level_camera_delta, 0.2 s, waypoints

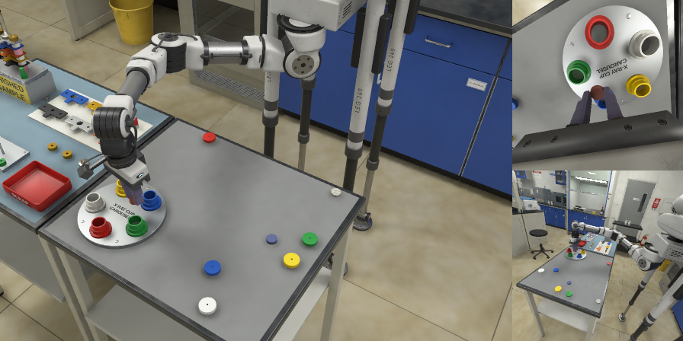R -288 894 861, 4 100 4, -73 1 68, 24. Base. Camera 972, 0 69 73, 100 0 0

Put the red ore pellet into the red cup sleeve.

R428501455500500500497 B500500500
